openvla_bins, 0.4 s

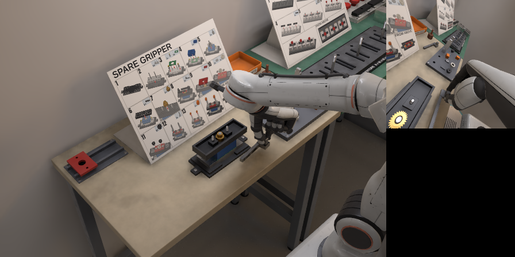R 213 25 1274, 3 74 67, 73 -48 48, 0, tips 20 52 176, 23 78 178, 9 64 90, -14 60 80, -31 59 73. Base. Camera 942, -4 -74 -67

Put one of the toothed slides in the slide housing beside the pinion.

127 112 113 128 128 128 0 128 128 128 128 128 128 128 128 128 128 128 128 128 128 128 128 128 128
